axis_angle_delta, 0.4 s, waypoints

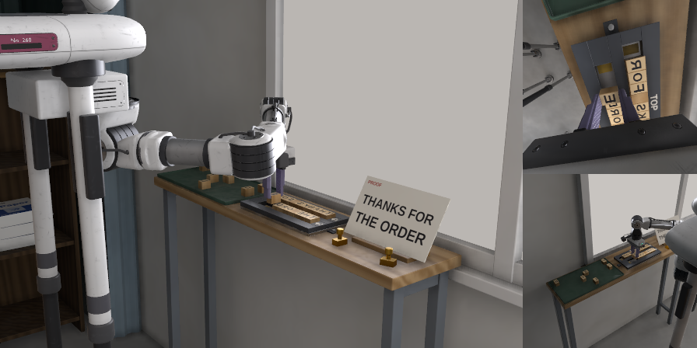R 666 -63 60, 0 0 -100, 100 0 0, 31. Base. Camera -407 -1441 564, 58 77 -25, 80 -60 0

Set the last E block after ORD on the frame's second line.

position: 0.0 -0.2 -1.7; rotation: -0.37 -0.59 0.72 0.3; gripper: 2.1
